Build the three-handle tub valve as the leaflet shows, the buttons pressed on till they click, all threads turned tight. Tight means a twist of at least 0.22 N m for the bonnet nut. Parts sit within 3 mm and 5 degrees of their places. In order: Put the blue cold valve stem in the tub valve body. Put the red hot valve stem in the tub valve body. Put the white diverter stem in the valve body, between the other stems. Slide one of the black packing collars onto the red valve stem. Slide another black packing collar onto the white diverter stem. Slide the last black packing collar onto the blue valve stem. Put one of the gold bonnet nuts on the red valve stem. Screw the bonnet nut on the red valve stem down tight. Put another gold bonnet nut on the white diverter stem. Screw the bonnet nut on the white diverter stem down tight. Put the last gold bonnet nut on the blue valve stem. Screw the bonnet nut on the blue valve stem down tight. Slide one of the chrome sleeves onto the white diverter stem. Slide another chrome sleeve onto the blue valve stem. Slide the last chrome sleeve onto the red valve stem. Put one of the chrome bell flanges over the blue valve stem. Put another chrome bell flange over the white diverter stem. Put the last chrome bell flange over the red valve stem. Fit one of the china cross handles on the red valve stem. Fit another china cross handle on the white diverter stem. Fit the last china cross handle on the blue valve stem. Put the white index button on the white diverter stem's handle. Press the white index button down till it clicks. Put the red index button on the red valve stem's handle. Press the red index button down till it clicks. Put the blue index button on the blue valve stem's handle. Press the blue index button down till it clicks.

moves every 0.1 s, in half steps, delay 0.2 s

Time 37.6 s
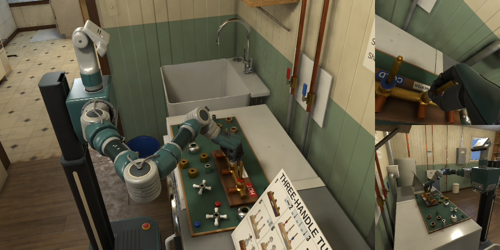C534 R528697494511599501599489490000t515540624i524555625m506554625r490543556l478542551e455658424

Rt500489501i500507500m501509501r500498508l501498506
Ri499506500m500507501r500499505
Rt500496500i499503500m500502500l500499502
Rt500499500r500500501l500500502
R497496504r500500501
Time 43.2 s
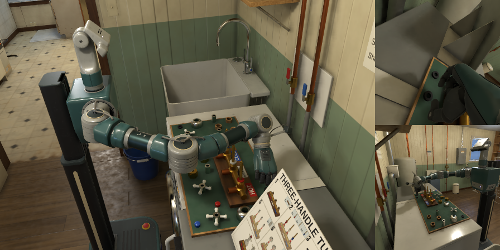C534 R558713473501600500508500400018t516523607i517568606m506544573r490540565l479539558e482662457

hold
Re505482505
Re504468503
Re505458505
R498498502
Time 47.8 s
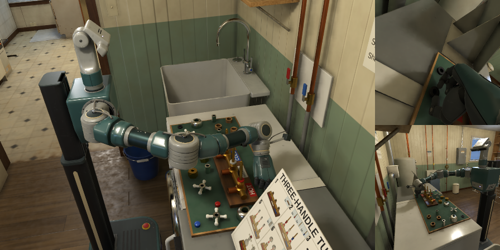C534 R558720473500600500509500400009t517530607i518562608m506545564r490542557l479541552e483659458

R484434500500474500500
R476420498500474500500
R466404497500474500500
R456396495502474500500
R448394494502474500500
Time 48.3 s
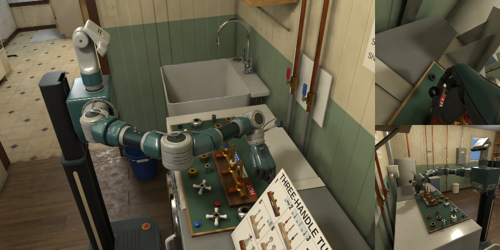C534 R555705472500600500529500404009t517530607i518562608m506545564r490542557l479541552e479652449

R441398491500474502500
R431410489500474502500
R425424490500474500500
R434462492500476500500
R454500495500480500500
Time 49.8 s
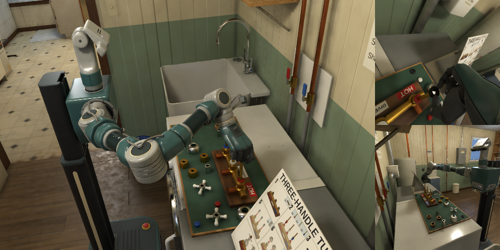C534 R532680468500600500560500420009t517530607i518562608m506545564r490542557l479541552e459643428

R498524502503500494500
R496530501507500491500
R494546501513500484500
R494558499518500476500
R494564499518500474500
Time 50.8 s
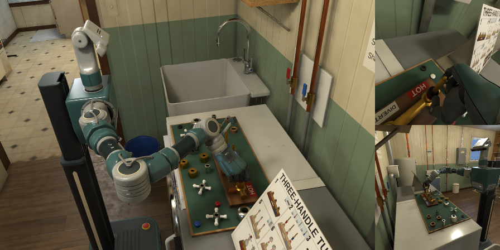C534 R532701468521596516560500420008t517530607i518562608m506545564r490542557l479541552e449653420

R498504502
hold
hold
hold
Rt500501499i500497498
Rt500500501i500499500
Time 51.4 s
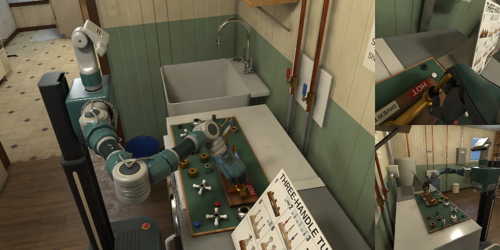C534 R532703468522596516560500420009t517530607i518562608m506545564r490542557l479541552e448654420

Rt500499500i500501500
Rt500498500i500502500
Rt500497500i500503500
Rt500496500i500504500
Rt500494501i499507500m500499505r500500503l500499502
Rt500496499i499506499m500499507r500500504l501497503
Rm500499507r500499503l500499505
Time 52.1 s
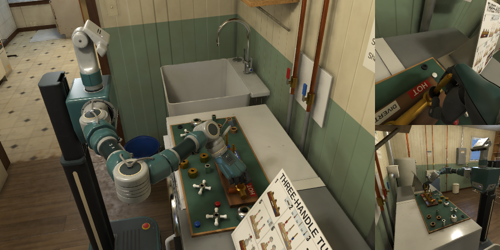C534 R532703468521596516560500420013t517527607i518565608m506545564r490542557l479541552e449654420

Rm500500505r499499502l500499504
R498488502t500499500i500501500m500500503r499500502
R498470502m500500502r500500502l500500502
R497446504r500500502
R498426502m500500501r500500502l500500502
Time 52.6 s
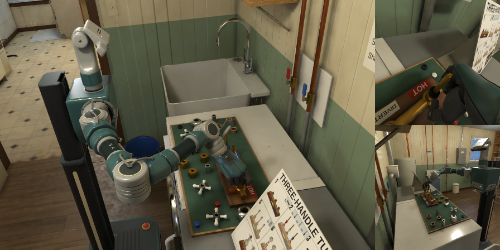C534 R532702468521596516560500420020t517523606i517571608m506543573r490541562l479539557e449654420

R499408504e502472502
R500392502r500500501e503464505
R506392501498504502500r500499501
R517406495497512506500l501500500
R534456489495522507500r500499501
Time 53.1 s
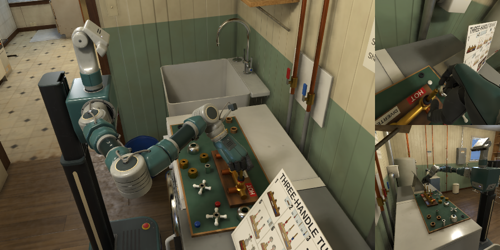C534 R532684468522596516560500420021t517522606i517572608m506543574r490542564l478539560e449648420

R551522482494532511500
R558578479492536513500
R556600478492538513500
R550604479492538513500
R547602481494538513500
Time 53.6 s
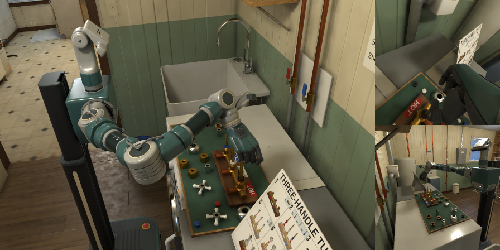C534 R542679464516598509543501409021t517522606i517572608m506543574r490540566l479539560e460644429

R547598481496536514500
R549592481496536512500
R545578481496534512500
R541556484498528510500
R528530488499520506500
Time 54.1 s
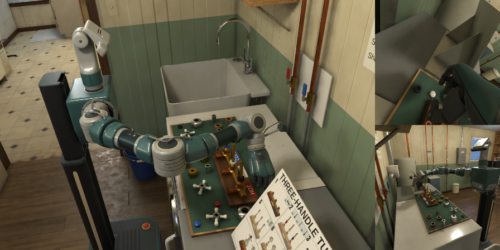C534 R554704458505600501512500401021t517522606i517572608m506543574r490540566l479539560e475652443

R513510494
hold
hold
hold
R498520502
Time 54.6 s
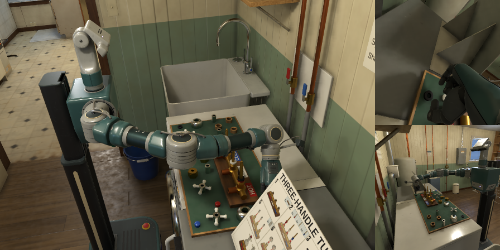C534 R561713456500600500497500400021t517522606i517572608m506543574r490540566l479539560e482656455

R496540501
R496546501
R496536501
R497526504
R495520503
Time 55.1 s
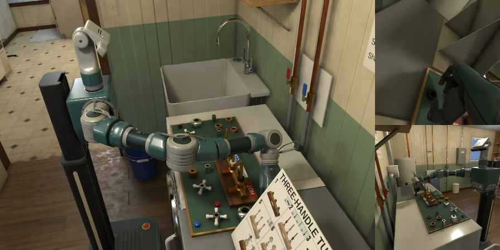C534 R561719455500600500497500400021t517522606i517572608m506543574r490540566l479539560e482659455

R498510502
hold
hold
hold
R496498501
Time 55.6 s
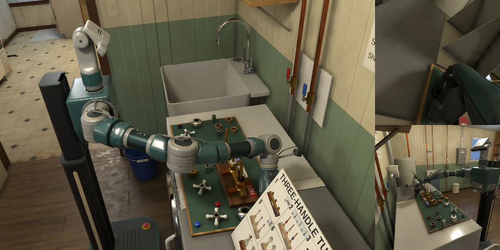C534 R561724456500600500497500400021t517522606i517572608m506543574r490540566l479539560e482661456

hold
R496500501
R498502502
Rt500505500i500495500
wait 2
Ri500495500
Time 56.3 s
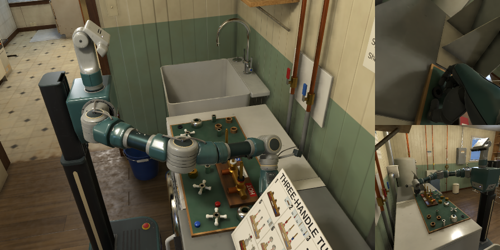C534 R560724456500600500497500400018t517524606i517570608m506543574r490540566l479539560e482661456

Rt500501500
Rt501502500i501495500
Rt500503500i500499500
R497500504t500500499i500498499l500500499
Rt500502498i501497498m500500497r500500497l500500498
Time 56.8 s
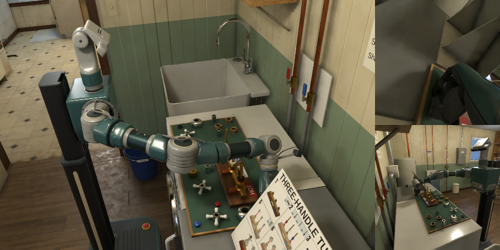C534 R560724455500600500497500400012t517527607i518565608m506543574r490540566l479539560e482661456

Rl501500497
R496500501t500503499i500496499m500500497r500500497
Rm500500497r500500497l501501497
Rt500502500m500500497
R498500502m500500497r500500497l500500498
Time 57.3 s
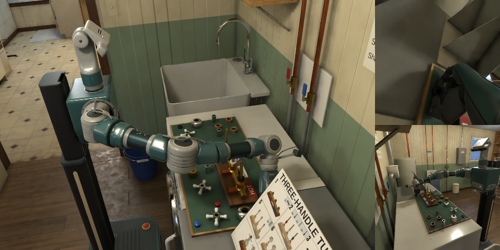C534 R561724456500600500497500400010t517529605i518564607m506543571r490540563l479539557e482661456

Rm500500497r500501497l500500498
hold
Rm500500497l500501498
hold
Rm500501498r500501499l500501499
hold
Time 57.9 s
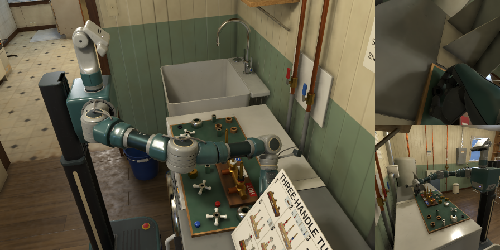C534 R561724456500600500497500400010t517529606i518564607m506543566r490541558l479540553e482661456

hold
R496494499
R496488499
R496478501500494500500
R495472505500486500500
R493462509500480500500
R488456512500476500500
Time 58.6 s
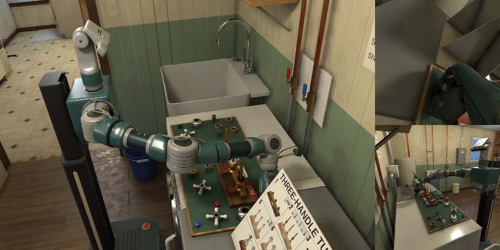C534 R560723456500600500498500400010t517529606i518564607m506544564r490542558l478541552e481661455

R483442518502474500500
R478428523502472500500
R473416532500472500500
R465412541500472500500
R460414549500474500500
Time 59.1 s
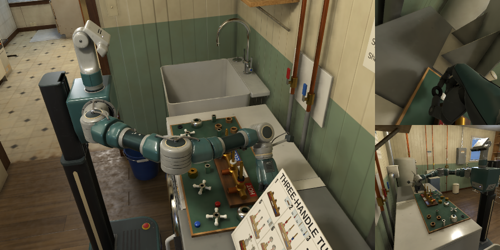C534 R558710459500600500519500402010t517529606i518564607m506544564r490542558l478541552e477654447

R455416554500474500500
R450424559500472500500
R446432564502472500500
R441442568502472500500
R438450571500474500500e491472495
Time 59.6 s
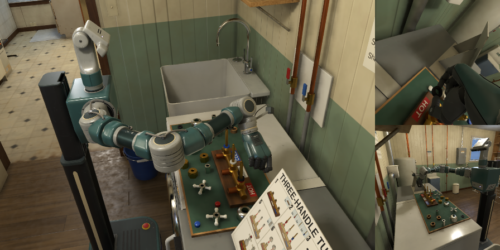C534 R548689470501600500541499409010t517529606i518564607m506544564r490542558l478541552e472645441

R438466573500474502500e492464499
R440478572500474502500e493462503
R450494559502476502500e492468501
R463500545502482500500
R478502525500490500500
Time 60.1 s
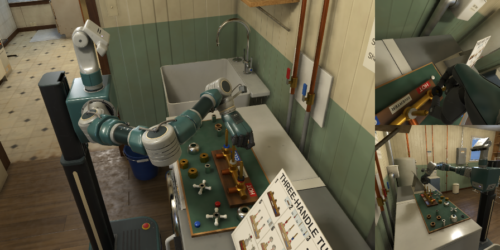C534 R533679487501600500561499421010t517529606i518564607m506544564r490542558l478541552e469638439

hold
hold
hold
hold
R496508501
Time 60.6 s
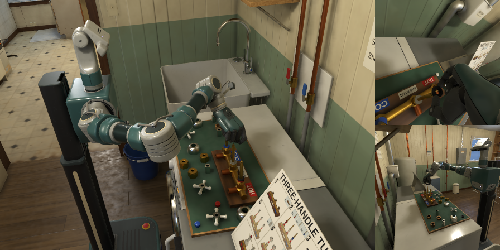C534 R528679493501600500568500427010t517529606i518564607m506544564r490542558l478541552e469635440

R496516501
R498520502
R498518502
R498518502
R498520502
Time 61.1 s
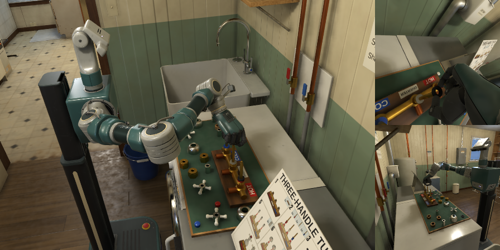C534 R528682493501600500568500427010t517529606i518564607m506544564r490542558l478541552e469636439

R498524502505500497500
R496530501507500491500
R496544499515500484500
R496558499519500479500
R496564499522500477500
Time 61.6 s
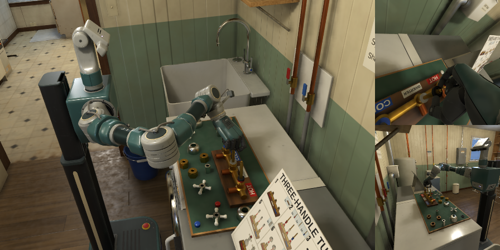C534 R528689493504600503568500427010t517529606i518564607m506544564r490542558l478541552e468639438

R496558501519500479500
R495544503512500486500
R497530504
R498518502
R498510502
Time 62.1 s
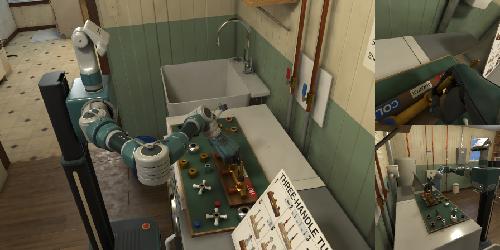C534 R529702494520596518568500427010t517529606i518564607m506544564r490542558l478541552e463648430

R498504502t500503499i501495499
hold
hold
Rt500501499i500498499
Rt500500499i500500499
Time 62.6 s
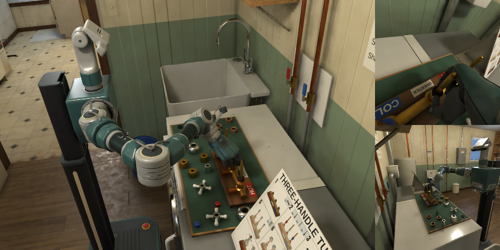C534 R529704494520596518568500427010t517530606i518564608m506544564r490542558l478541552e463649430

Rt500499500i500501500
Rt500498500i500502500
Rt500497500i500503500
Rt499496500i499504500
Rt499495501i499506501m500499504r500499502l500499502
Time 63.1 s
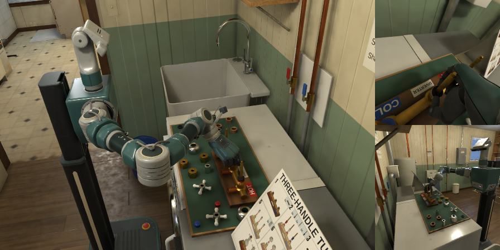C534 R529704494520596518568500427012t518528606i518565607m506544564r490542558l478541552e463649430

Rm500500506r500497503l501498503
Rm500499507r500499506l501499505
Rm500500506
R498488502t500499500i500501500l500500503
R498470502r500500502
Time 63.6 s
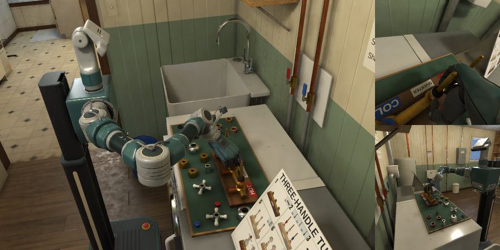C534 R529704494520596518568500427020t517523607i517571608m506543571r490540562l479539556e463649430

R498446502m500500501r500500502l500500502
R498426502m500500501e492468497
R497408504
R497394506498498502500
R489392521497494504500
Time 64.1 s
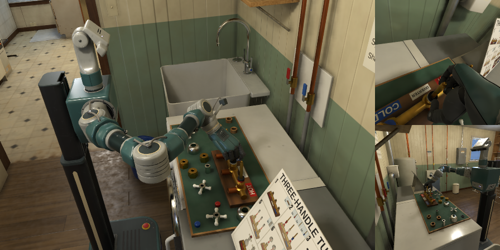C534 R529693494520596518568500427021t517522607i517572608m506543574r490541565l479539559e462646430

R477400541495492505500
R464428565495492505500
R452466586495494505500
R445504597495494505500e543474559
R444528601495492505500e543472565
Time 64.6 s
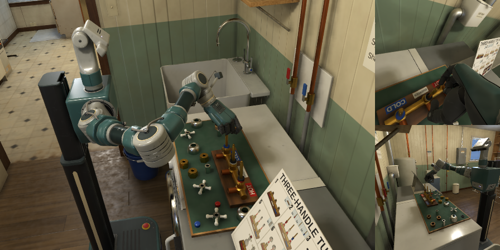C534 R524671503516597516571500430021t517522607i517572608m506544574r490541565l479539560e465635435

R445542597495492505500e538464571
R445548593495492505500e533458578
R448552591495492503500e535470586
R448556591495492503500e539486591
R448558589495492505500e533484598
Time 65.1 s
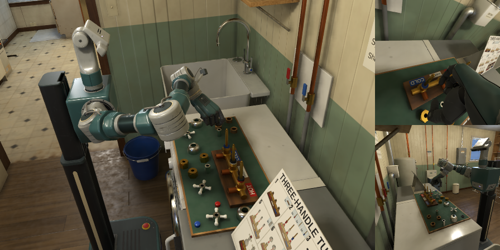C534 R510679526511599513576500435021t517522607i517572608m506544574r490541565l479539560e475627453

R448558589495492505500e529488604
R448556589495492505500
R448558589495492505500
R450556589495494505500
R448556589495492503500
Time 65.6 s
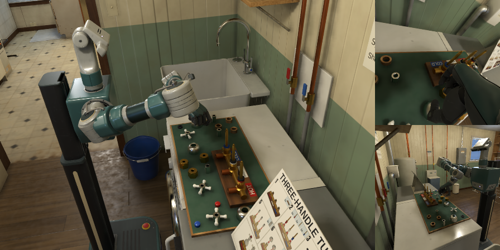C534 R497694548506599509580500440021t517522607i517572608m506544574r490541565l479539560e483624478

R447552593495492503500
R445548593493492503500
R447542593493492503500e498562605
R448536589495492503500e498594591
R454526578495492503500e495592574
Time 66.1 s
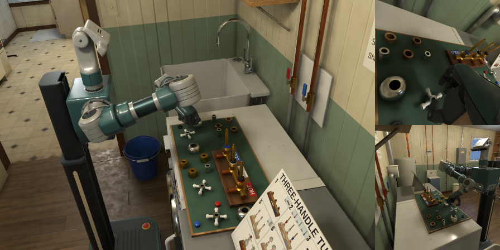C534 R484707571503600504584500445021t517522607i517572608m506544574r490541565l479539560e486632506

R462514563497494504500e486554563
R476504541498496502500
R487502518
hold
hold
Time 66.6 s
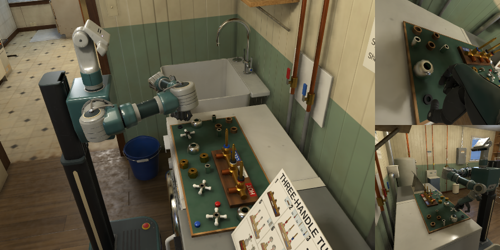C534 R475712587500600500586500449021t517522607i517572608m506544574r490541565l479539560e484647525

hold
R498498500
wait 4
R496500497
R488504496
R486518496
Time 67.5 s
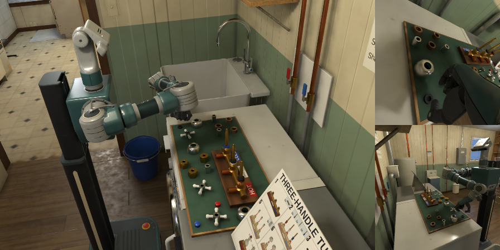C534 R475712587500600500586500449021t517522607i517572608m506544574r490541565l479539560e484647525

R490538498
R496548499
R498546500
R498534500
R498522500
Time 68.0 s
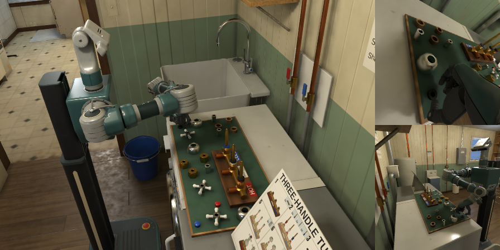C534 R473720586500600500586500449021t517522607i517572608m506544574r490541565l479539560e484650526

R498512500
hold
R498502500t501505500i501495500
hold
Ri500495500
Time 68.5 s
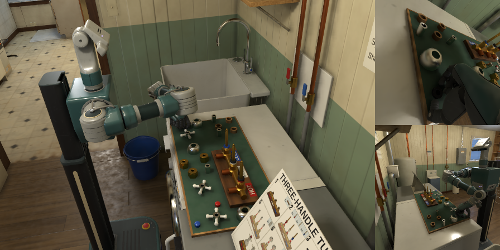C534 R473724586500600500586500449021t517522607i517572608m506544574r490541565l479539560e484653527

Ri500495500
Rt500501500i500495500
Rt500502500i501495500
Rt500503500i501495500
Rt500500499i500499500
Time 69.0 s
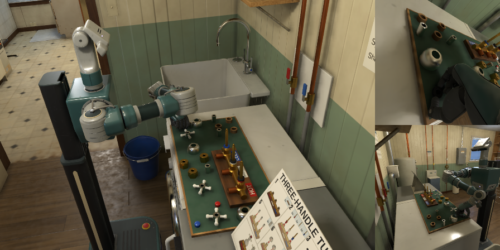C534 R473724586500600500586500449012t518527607i518564608m506544574r490541565l479539560e484653527

Rt500501499i500498499m500500499l500500499
Rt500503498i500497498m500500497r500500497l500500497
R498502500l501500497
Rt500504499i501496499m500500497
R498502500i501495499m500500497r500500497l501501498
